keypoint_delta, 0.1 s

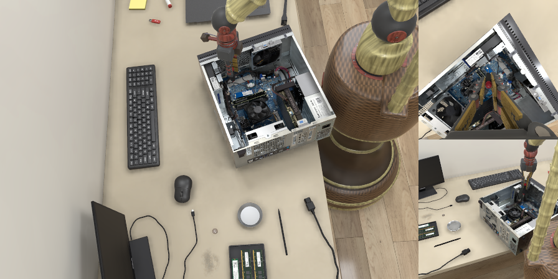R -76 1332 883, 1 100 0, 31 0 95, 14. Camera 1541, -11 90 41, 99 12 0

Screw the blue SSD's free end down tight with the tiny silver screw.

R500503501505500515496500487
